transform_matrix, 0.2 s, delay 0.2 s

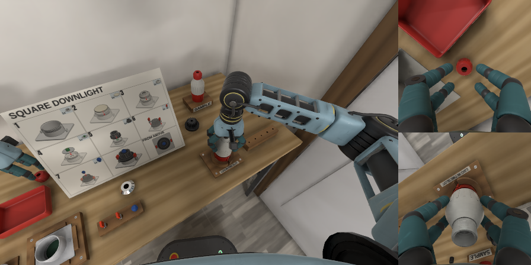R 420 -121 860, 0 0 -100, 7 100 0, 47, tips 19 -31 131, 19 32 131, -19 31 131, -19 -32 131. L 406 517 824, 0 0 -100, 33 94 0, 35, tips 18 26 131, 19 -26 131, -19 -26 131, -19 26 131. Base. Head -6 53. Camera 126 -6 1323, 60 -6 -80, -10 -99 0
right matrix: -0.997 0.072 0.001 0.420 0.072 0.997 -0.002 -0.121 -0.002 -0.002 -1.000 0.860; gripper: 0.047; thumb: 0.019 -0.031 0.131; index: 0.019 0.032 0.131; middle: -0.019 0.031 0.131; ring: -0.019 -0.032 0.131
left matrix: -0.944 0.329 -0.001 0.406 0.329 0.944 0.001 0.517 0.002 0.000 -1.000 0.824; gripper: 0.035; thumb: 0.018 0.026 0.131; index: 0.019 -0.026 0.131; middle: -0.019 -0.026 0.131; ring: -0.019 0.026 0.131
base: 0.000 0.000 0.000
head: -0.100 0.919

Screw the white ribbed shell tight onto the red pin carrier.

right matrix: -0.732 -0.681 0.000 0.420 -0.681 0.732 -0.002 -0.121 0.001 -0.001 -1.000 0.859; gripper: 0.059; thumb: 0.019 -0.038 0.131; index: 0.019 0.037 0.131; middle: -0.019 0.038 0.131; ring: -0.019 -0.038 0.131
left matrix: -0.944 0.329 -0.002 0.406 0.329 0.944 0.002 0.517 0.002 0.001 -1.000 0.824; index: 0.019 -0.025 0.131
